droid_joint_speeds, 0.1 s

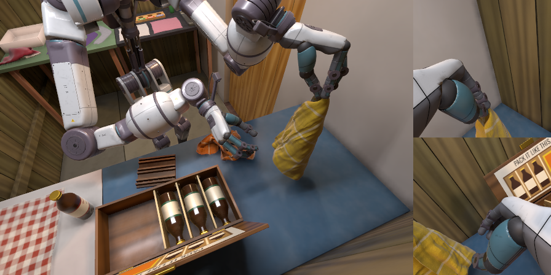R joints 45 31 -53 119 -17 -79 138, 720 -47 219, 74 50 -45, 56 -83 0, 42, tips 21 26 153, 30 89 155, 5 89 154. L joints 65 8 -33 103 -13 -103 64, 824 61 410, 45 -5 -89, -72 -61 -33, 0, tips 20 -49 153, 31 -58 154, 6 -63 154. Torso joints 539. Base. Camera 898 -389 717, -47 40 -79, 70 71 -6

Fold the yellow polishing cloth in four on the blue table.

[0.06, -0.33, -0.01, -0.36, -0.39, -0.35, 0.19, 0.64, 0.000, 0.000, 0.000, 0.000, 0.000, 0.000, 0.000, 0.000, 0.000, 0.13, -0.29, -0.03, -0.52, -0.38, -0.04, 0.51, 1.00, 0.000, 0.000, 0.000, 0.000, 0.000, 0.000, 0.000, 0.000, 0.000, 0.007, 0.000, 0.000, 0.00]
